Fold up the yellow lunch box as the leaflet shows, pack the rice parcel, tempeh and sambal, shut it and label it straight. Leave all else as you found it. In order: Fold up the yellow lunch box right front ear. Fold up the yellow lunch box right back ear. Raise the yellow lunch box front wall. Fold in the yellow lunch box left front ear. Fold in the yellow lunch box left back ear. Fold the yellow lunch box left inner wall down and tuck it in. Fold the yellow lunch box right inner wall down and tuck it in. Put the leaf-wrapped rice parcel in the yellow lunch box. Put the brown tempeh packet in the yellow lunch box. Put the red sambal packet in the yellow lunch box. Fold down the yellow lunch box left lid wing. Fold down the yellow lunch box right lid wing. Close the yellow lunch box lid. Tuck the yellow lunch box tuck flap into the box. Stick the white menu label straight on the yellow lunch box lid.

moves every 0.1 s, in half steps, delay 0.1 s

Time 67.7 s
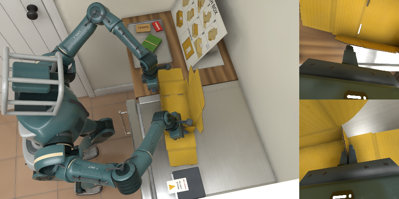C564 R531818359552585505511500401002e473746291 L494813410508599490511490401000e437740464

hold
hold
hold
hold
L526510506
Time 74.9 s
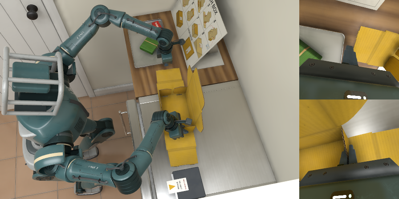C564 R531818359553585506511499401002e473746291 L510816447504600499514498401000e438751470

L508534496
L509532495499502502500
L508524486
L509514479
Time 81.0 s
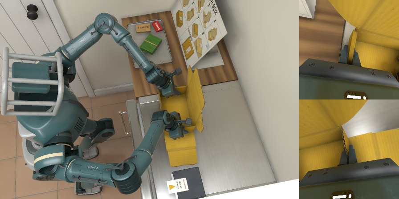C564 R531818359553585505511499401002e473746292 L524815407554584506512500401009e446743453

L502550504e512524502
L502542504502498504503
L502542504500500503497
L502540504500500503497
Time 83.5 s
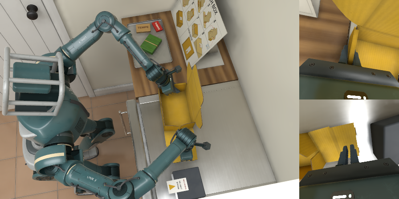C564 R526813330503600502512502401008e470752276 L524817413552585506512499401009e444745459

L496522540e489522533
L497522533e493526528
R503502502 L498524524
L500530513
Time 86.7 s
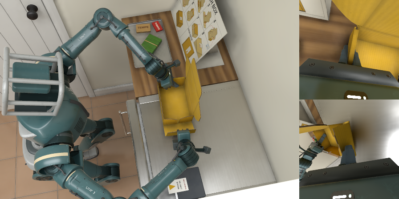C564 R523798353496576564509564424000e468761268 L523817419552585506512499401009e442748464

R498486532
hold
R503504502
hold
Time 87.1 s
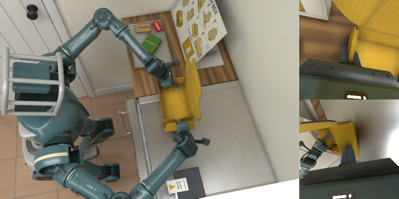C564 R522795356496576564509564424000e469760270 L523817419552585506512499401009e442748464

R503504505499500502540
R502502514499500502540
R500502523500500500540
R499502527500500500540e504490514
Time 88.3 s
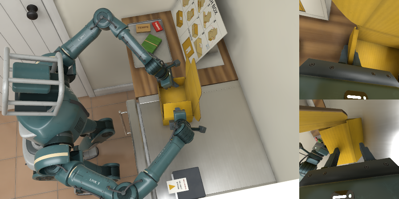C564 R520801372496577564509564424060e474760279 L523817419552585506512499401009e442748464

R508530519470508484500e503456538
R512522514462510477500
R514522511458512472500
R517524508459512468500
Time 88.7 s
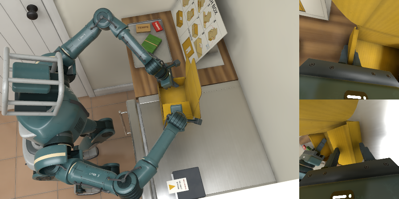C564 R521806375510588546512545411060e474752285 L523817419552585506512499401009e442748464

R519524508461510466500
R522528505462508464500
R523530506466506463500
R523532506472504465500
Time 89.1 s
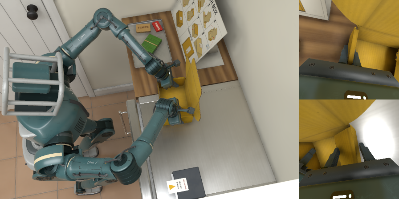C564 R525811376540590515513511401060e472740302 L523817419552585506512499401009e442748464

R520530503478502473500e501498544
R514520501490502484500e505508519
hold
R504504501
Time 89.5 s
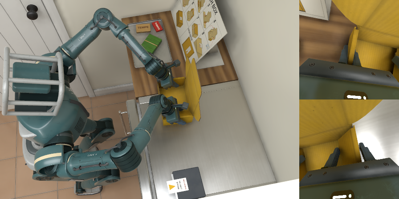C564 R528815376552585507512500401060e473739308 L523817419552585506512499401009e442748464

hold
R504504501499500502460
R507504501499500502460
R510504497498500499460
R508504493500500500490
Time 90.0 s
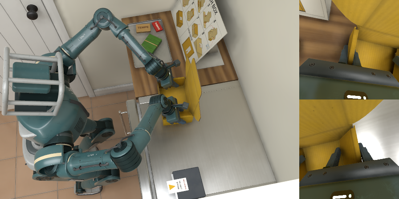C564 R528815376552585506512500401045e473740308 L523817419552585506512499401009e442748464

R507504495500500500468 L502536504
R505504494
R505504484
R504504488
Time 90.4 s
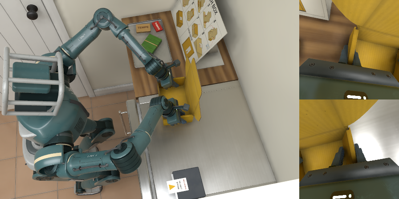C564 R529815373553585507512500401027e473740306 L523817419552585506513499401009e442748464

R506506487e505510484
R504508495e507516488
R502508497499500502500e506514489
Re504508495
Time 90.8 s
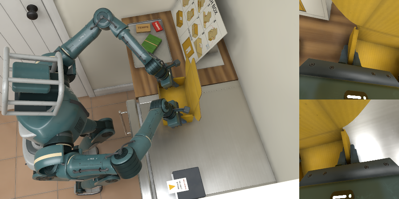C564 R529815371553585507512500401009e473741303 L523817419552585506513499401009e442748464

hold
hold
hold
R501518498
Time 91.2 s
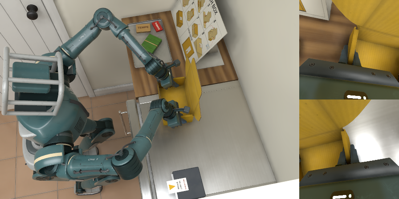C564 R529815371553585507513500401009e474742302 L523817419552585506513499401009e442748464

R501530498
R501540498
R502544497
R502538497
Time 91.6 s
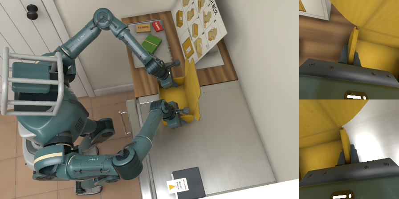C564 R529817371553584507513500401010e474743303 L523817419552585506513499401009e442748464

R502536497
hold
hold
hold
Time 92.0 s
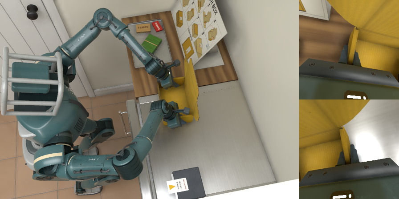C564 R529817371552585507512500401009e474743303 L523817419552585506513499401009e442748464

R506532499500500500540 L503536502501500498540
R507532501 L505536504501500498540
R510532500 L506534505501500498540
R511528499 L508532506502498497540
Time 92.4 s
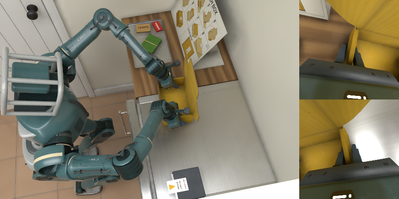C564 R529818372551586507513501401027e475744303 L523818419551586506513499401031e442748464

R511520499 L509524505502498497540
R511510499498500496500 L508514506502500497540
R511498499 L508500506501500496540
R507482501500500497500 L505486504502500497540
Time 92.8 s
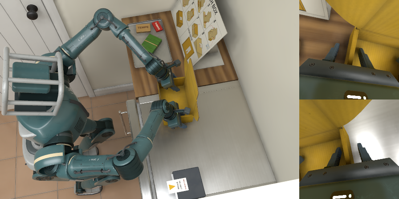C564 R529817371551586507513500401049e474744303 L523817419551586506513500401062e442748464

R500456500499500504500 L499458502500500503535
R493430499498500509500 L494428498498500509500
R490420500497500513500 L489416501499498514500
R492422494499496514500 L484422510496494517500e486468492
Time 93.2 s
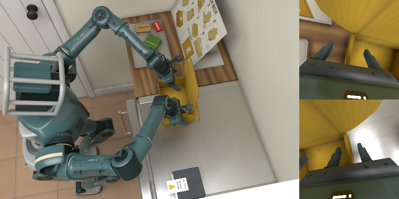C564 R528804371546589506513500401049e472739301 L522804420545589506513500401102e440743464

R503430474502482504500 L469448545495480516500
R513438452503468492500 L454474583493464515500
R521446438504458485500e476502404 L446494606493456512500
R524456435507454482500e475514403 L444502609493454512500
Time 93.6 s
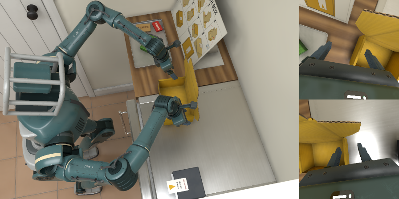C564 R530791364545588514529501404049e469738293 L515797432535593510531498405102e435740467

R521464442507460482500 L443504610493452512500
R516474457506470487500 L443504610494452511500e447506544
R509486479502484494500 L444504609494454511500e448506540
L442504608494454511500e452524544
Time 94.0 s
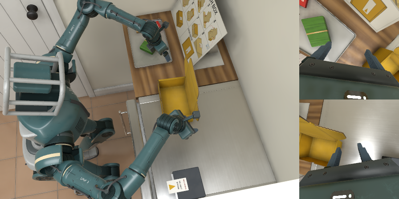C564 R534784353548582531553501415049e464742274 L501797459521597515565498424102e421742480

L444506606494454511500e456532542
L447512601494456511500e460528534
L464524568495470509500
L483536535499486504500
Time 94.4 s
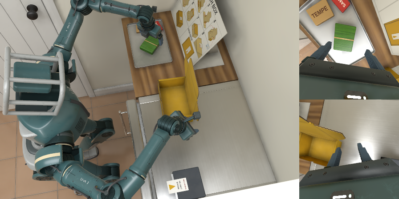C564 R534784353548582531554500416049e464742274 L492799478510598515584499446102e414747487

L493528512500494503500
L498512503500498500500
hold
hold
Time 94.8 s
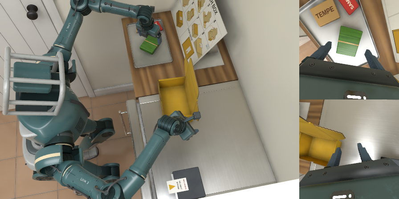C564 R534784353548582531553500415049e464742274 L490803480508599515586500449102e412749489

hold
hold
R498500499 L500498500
R496500499 L497496500
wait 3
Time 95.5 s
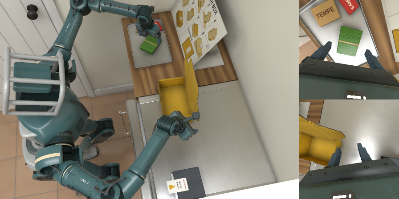C564 R533784353548582531553500415049e464742274 L490803480509598515586500449102e412749489

L500522503
L502544507500502500500
L504554508
L504554508
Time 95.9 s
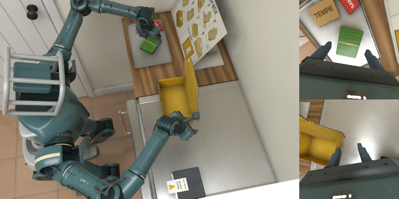C564 R533784353548582531553500415049e464742274 L490807481509598515586500449102e412751490

L502548504
R500500500 L500540500
L500524500e501518506
L500508500
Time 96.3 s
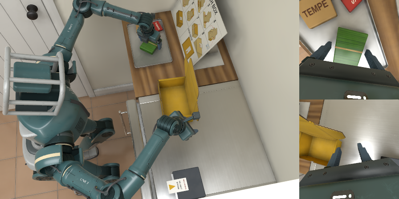C564 R533784353548582531553500415049e464742274 L491818482509599515586500448102e413756491

hold
hold
L500500500500500500497
hold
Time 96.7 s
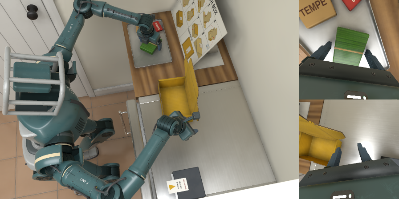C564 R533784353548582531553500415049e464742274 L491818482509598515586500448100e413756491

L500500500500500500497
hold
L500500500500500500497
hold
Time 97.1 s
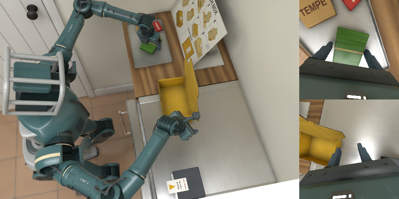C564 R533784353548582531553500415049e464742274 L491818482509598515586500448096e413756491

L500500500500500500497
hold
L500500500500500500497
hold
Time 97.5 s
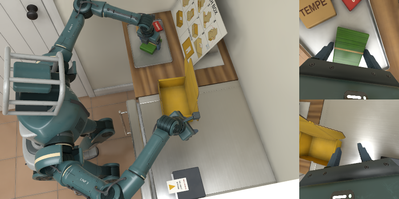C564 R533784353548582531553500415049e464742274 L491818482509598515586500448087e413756491

L500500500500500500497
hold
L500500500500500500497
hold
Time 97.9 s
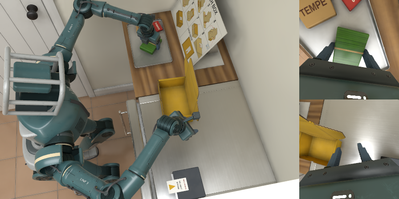C564 R533784353548582531553500415049e464742274 L491818482509598515586500448084e413756491

L500500500500500500497
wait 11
L500496500
L500480500
L502458494
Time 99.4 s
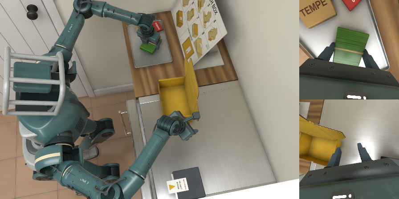C564 R533784353548582531553500415049e464742274 L491817482509599515586500448080e413756491

L511440473500506500500
L521432451500510500500
L529432431500514500500e535462469
L535440421500518500500e540462463
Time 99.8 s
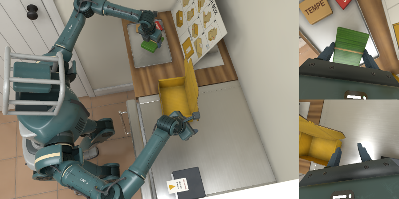C564 R533784353548582531553500415049e464742274 L494804473510599514582500443080e417750487

L539456409500526500500e545470459
L543472401500532500500e551480456
L545484395500538500500e553484453
L545490392500540500500e553488450
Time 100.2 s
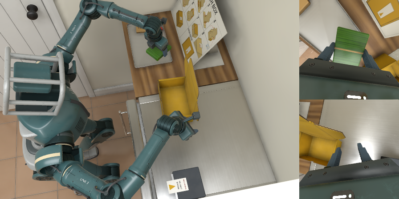C564 R533784353548582531553500415049e464742274 L502797455512599512570500428080e425746480

L545494392500540500500e554492446
L545494392498540499500e553498443
L540494392498538499500e551498439
L535494392500532500500e548498433
